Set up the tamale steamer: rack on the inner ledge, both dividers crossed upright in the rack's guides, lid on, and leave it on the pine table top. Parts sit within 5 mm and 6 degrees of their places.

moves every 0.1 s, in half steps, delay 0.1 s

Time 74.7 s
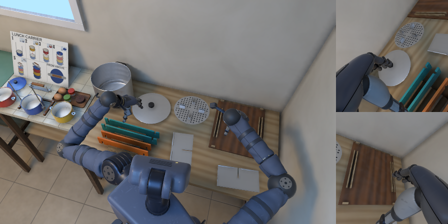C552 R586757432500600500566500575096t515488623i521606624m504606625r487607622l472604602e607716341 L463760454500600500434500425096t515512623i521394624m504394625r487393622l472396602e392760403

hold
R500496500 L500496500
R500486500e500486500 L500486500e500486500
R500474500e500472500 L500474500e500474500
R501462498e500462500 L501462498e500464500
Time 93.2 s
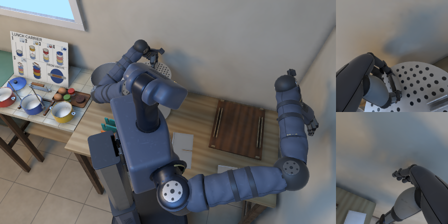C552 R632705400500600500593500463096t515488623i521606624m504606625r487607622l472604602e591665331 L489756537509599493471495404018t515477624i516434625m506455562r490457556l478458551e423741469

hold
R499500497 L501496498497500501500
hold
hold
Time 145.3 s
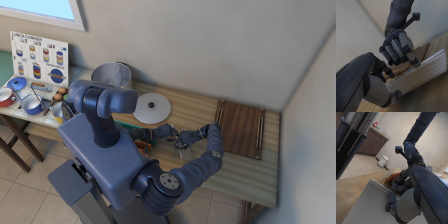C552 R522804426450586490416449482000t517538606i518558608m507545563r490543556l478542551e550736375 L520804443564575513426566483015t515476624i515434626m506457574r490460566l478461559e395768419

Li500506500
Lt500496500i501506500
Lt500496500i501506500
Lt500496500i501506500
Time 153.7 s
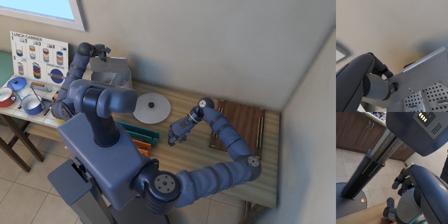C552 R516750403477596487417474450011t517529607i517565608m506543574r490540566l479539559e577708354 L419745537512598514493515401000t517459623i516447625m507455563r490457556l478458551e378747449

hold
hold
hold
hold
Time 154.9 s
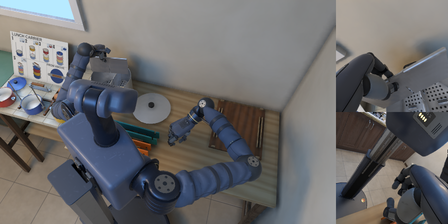C552 R516750403477596487417474450011t517529607i517565608m506543574r490540566l479539559e577708354 L419746537512598514489515402000t516459623i516447625m507455563r490457556l478458551e378747448

L498512499501518498500
L497512501499518497500
L499514502500518496500
L500522500501512498500
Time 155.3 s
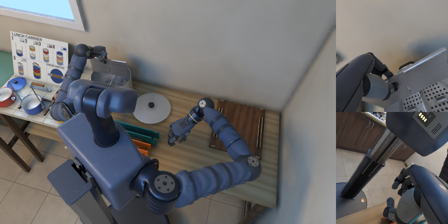C552 R516750403477596487417474450011t517529607i517565608m506543574r490540566l479539559e577708354 L419749537515598512477515404000t516459623i516447625m507455563r490457556l478458551e377748446

L501530498501506498500
L501532498
L502530497
L502518497
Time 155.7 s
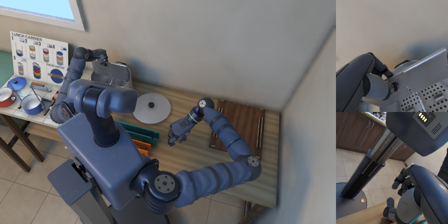C552 R516750403477596487417474450011t517529607i517565608m506543574r490540566l479539559e577708354 L419755537517598512472516405000t516459623i516447625m507455563r490457556l478458551e378750443

hold
hold
L500506500
L500516500501498503500
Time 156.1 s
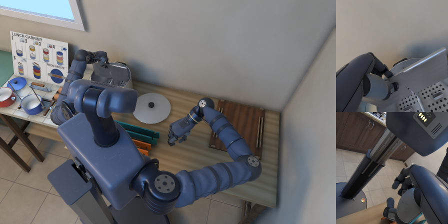C552 R516750403477596487417474450011t517529607i517565608m506543574r490540566l479539559e577708354 L419757537517598512473516405000t516459623i516447625m507455563r490457556l478458551e378751442

L500524500
L501526498
L501534498
L501538498
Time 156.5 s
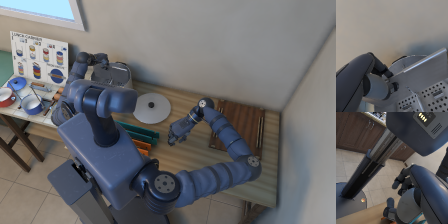C552 R516750403477596487417474450011t517529607i517565608m506543574r490540566l479539559e577708354 L419763537516598512473516405000t516459623i516447625m507455563r490457556l478458551e379753440

L501538498
L501532498
L501518498
Lt503482493i504520491
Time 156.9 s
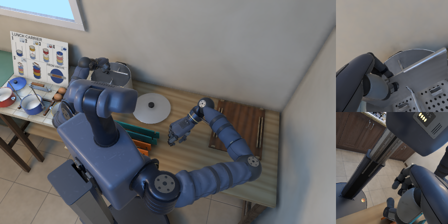C552 R516750403477596487417474450011t517529607i517565608m506543574r490540566l479539559e577708354 L420771537516598512473516405000t516459623i516447625m507455563r490457556l478458551e380755438

hold
hold
L501500498
L501504498
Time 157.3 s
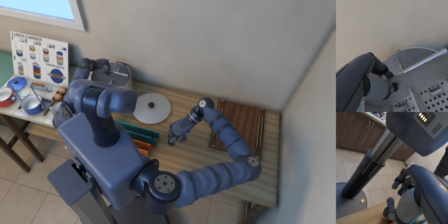C552 R516750403477596487417474450011t517529607i517565608m506543574r490540566l479539559e577708354 L420771537516598512473516405000t516459624i516447625m507455563r490457556l478458551e380755438

L499508497499500497500
L499510497
L499510497
L500510500
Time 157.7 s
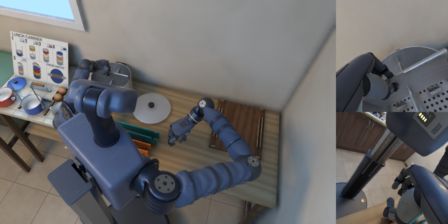C552 R516750403477596487417474450011t517529607i517565608m506543574r490540566l479539559e577708354 L420773537517598512473516405000t516459624i516447625m507455563r490457556l478458551e380756436

L500510500
L500508500
L498510499
L498510499
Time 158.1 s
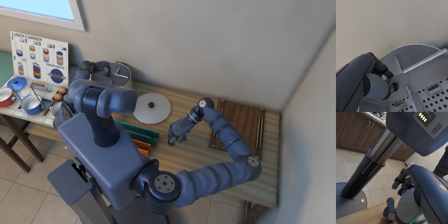C552 R516750403477596487417474450011t517529607i517565608m506543574r490540566l479539559e577708354 L420776537517598512473516405000t516459624i516447625m507455563r490457556l478458551e381756436

L498510499
L497508501
L497508501
L498510499
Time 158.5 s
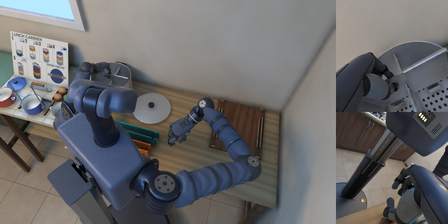C552 R516750403477596487417474450011t517529607i517565608m506543574r490540566l479539559e577708354 L419778537517598512473516405000t516459624i516447625m507455563r490457556l478458551e381756435

L498510499
L498510499
L498508499
L498510499
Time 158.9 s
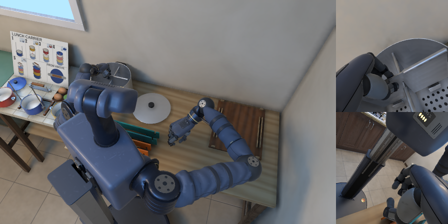C552 R516750403477596487417474450011t517529607i517565608m506543574r490540566l479539559e577708354 L419781537517598512473516405000t516459624i516447625m507455563r490457556l478458551e381757434

L498510499
L501510498
L501510498
L501510498
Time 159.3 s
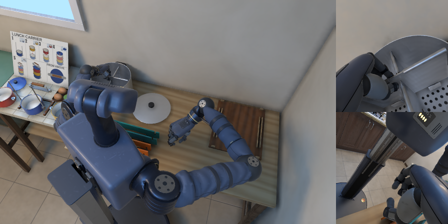C552 R516750403477596487417474450011t517529607i517565608m506543574r490540566l479539559e577708354 L419783537517598512473516405000t516459624i516447625m507455563r490457556l478458551e382757434

L501510498
L501510498
L498508499
L498508499
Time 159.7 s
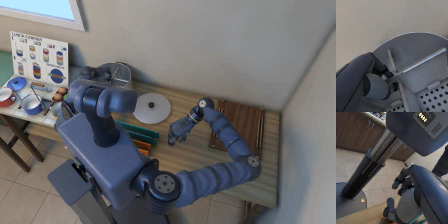C552 R516750403477596487417474450011t517529607i517565608m506543574r490540566l479539559e577708354 L419786537517598512473516405000t516459624i516447625m507455563r490457556l478458551e382758433

L498510499
L501510498
hold
hold
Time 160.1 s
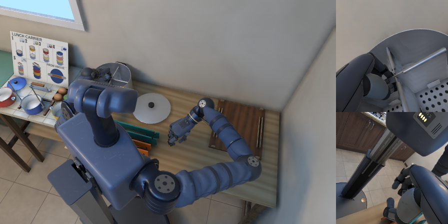C552 R516750403477596487417474450011t517529607i517565608m506543574r490540566l479539559e577708355 L419787537517598512473516405000t516459624i516447625m507455563r490457556l478458551e383758433

hold
R500500500 L500500500
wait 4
L500498500
hold
hold
hold
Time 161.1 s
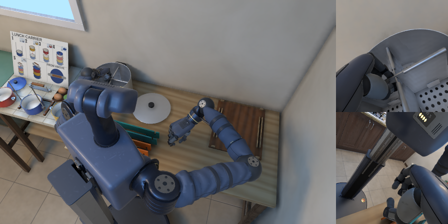C552 R516750403477596487417474450011t517529607i517565608m506543574r490540566l479539559e577708354 L419787537517598512473516405000t516459624i516446625m507455563r490457556l478458551e382758433

L500500500t502489496i502512495
Lt500498499i500502499
Lt500501500i500499500
Lt500502500i500498500
Lt500503500i499497500
Lt500506500i499494500m500500502r500501501l500501501
Lt500507500i499493500m500499504r500500503
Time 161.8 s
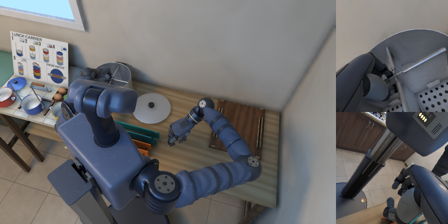C552 R516750403477596487417474450011t517529607i517565608m506543574r490540566l479539559e577708354 L419787537517598512473516405000t516463624i516442625m507455563r490457556l478458551e382758433

Lt500506500m500501505r500502506l501502505
Lm500502507r500501503l500501503
Lr500503504l501502504
L500490500m500501504r500502504l501502503
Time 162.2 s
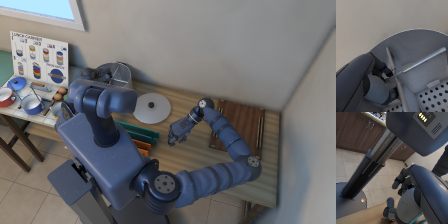C552 R516750403477596487417474450011t517529607i517565608m506543574r490540566l479539559e577708354 L419787537517598512473516405007t515469624i515437625m507456571r490459561l478461555e382758433

L500466500l501501503
L500440500m499500502
L501424498r500499501
L501420498r500499501l500499501
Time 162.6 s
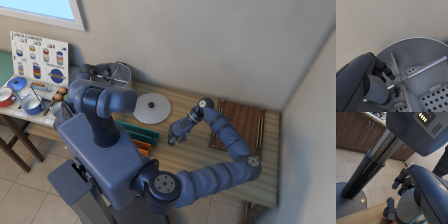C552 R516750403477596487417474450011t517529607i517565608m506543574r490540566l479539559e577708354 L419776537517598512473516405007t515469624i515437625m506457573r490460565l479462558e380756436

L500432500m500500501
L500454500
L500478500l500500501
hold
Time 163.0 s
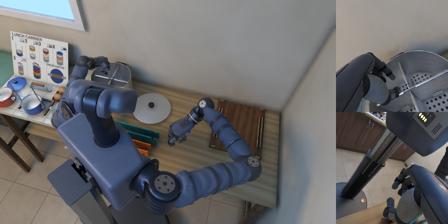C552 R516750403477596487417474450011t517529607i517565608m506543574r490540566l479539559e577708354 L419766537517598512473516405007t515469624i515437625m506457574r490460566l479461559e378753439

hold
L500500500
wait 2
L499500502
hold
L500500500
hold
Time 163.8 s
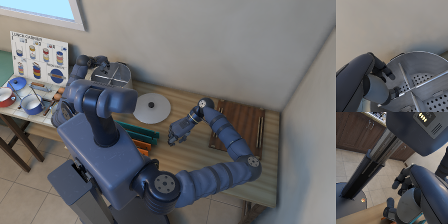C552 R516750403477596487417474450011t517529607i517565608m506543574r490540566l479539559e577708354 L419766537517598512473516405007t515469624i515437625m506457574r490460566l479461560e378753439

hold
L520490491499504502500t500508501i500493500
L544480483498510503500t500516501i500484500
L572484472497512505500t500523500i500477500
L592496463497514505500t500520500i500481500
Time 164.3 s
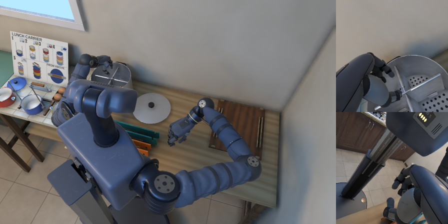C552 R516750403478597487417474450011t517529607i517565608m506543574r490540566l479539559e577708354 L427763534515598510468514406030t515484625i515421626m506457574r490460566l479461560e379752441

L602502458497516505500
L603506456497516505500
L603504456497514505500
L603504456497516505500
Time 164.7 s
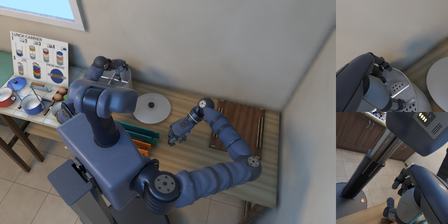C552 R516750403477597487417474450011t517529607i517565608m506543574r490540566l479539559e577708354 L449764524512599506457511410048t515497625i515411626m506457574r490460566l479461560e386754445

L602508458497516505500
L602516458497516505500
L598530460497518505500
L589548464498520506500
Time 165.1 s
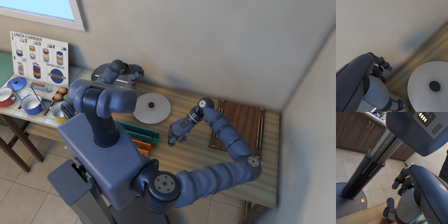C552 R516750403478597487417474450011t517529607i517565608m506543574r490540566l479539559e577708354 L471768515508600503446506416048t515497625i515411626m506457574r490460566l479461560e396756450

L570574471497522508500
L549590479497522508500
L527598487498518506500
L511596493500514504500
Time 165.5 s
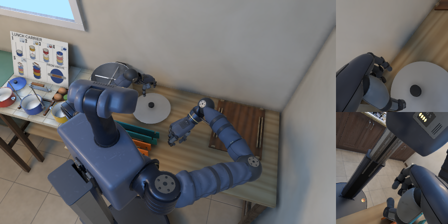C552 R516750403477597487417474450011t517529607i517565608m506543574r490540566l479539559e577708354 L483786511502600500433501425048t516497625i515411625m506457574r490460566l479461560e402759449

L502580497501512503500
L500556500499508502500
L499530502500504500500
hold
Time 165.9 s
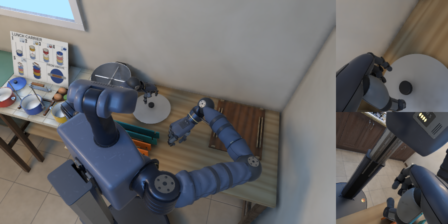C552 R516750403477597487417474450011t517529607i517565608m506543574r490540566l479539559e577708354 L483799510500600500429500430048t515497625i515411625m506457574r490460566l479461560e402760447

hold
hold
hold
L500520500t500497500i500504500
L500542500i500505500
